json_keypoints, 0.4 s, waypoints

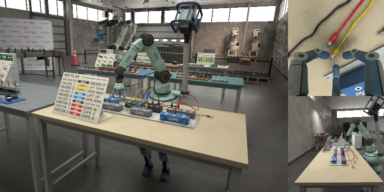R 303 -265 22, 0 0 -100, 92 40 0, 37, tips 0 -27 133, 23 13 133, -23 13 133. Base. Camera 1787 631 510, -88 -39 -25, -41 91 3
{"arm": {"points": [303.1, -265.2, 142.0, 276.9, -276.5, 22.0, 328.9, -253.6, 22.0], "thumb": [0.0, -26.6, 132.6], "index": [22.6, 13.4, 132.9], "middle": [-22.8, 13.4, 133.0]}, "base": [0.0, 0.0, 0.000]}

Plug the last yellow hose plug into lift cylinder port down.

{"arm": {"points": [303.6, -264.4, 118.4, 276.9, -276.3, -1.4, 329.2, -253.6, -1.8], "thumb": [0.0, -26.1, 132.7], "index": [22.6, 13.5, 132.8], "middle": [-22.9, 13.5, 132.9]}}
